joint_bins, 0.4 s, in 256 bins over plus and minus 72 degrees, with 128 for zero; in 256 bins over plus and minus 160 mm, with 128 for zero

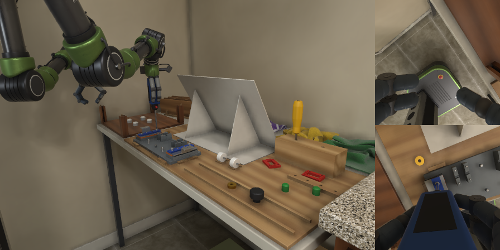R joints -38 26 83 23 -77 143, 521 171 189, 0 -1 -100, -25 -97 1, 35, tips 0 -26 144, 12 26 146, -12 26 146. L joints 52 -8 121 43 -110 103, 326 423 159, 0 0 -100, 75 -66 0, 40, tips 0 29 129, 12 -28 131, -12 -28 131. Torso joints 739. Base. Camera 44 -775 366, 54 80 -28, 82 -57 -5

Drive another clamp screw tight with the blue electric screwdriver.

128 128 128 128 128 128 40 128 128 128 128 128 128 128 128 128 128 128 128 128 128 128 80 128 128 128 128 128 128 128 128 128 128 128 128 128
